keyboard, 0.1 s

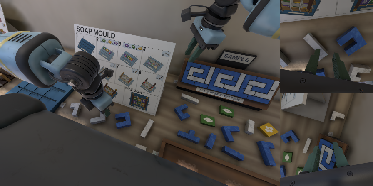R 196 264 382, -13 98 13, -13 -15 98, 31. L -141 398 213, 1 100 1, 76 0 -65, 30. Base. Head 21 53. Camera 1326, 0 80 60, 100 0 0

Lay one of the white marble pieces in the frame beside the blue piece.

R> a13 f20 w12 e5 j2
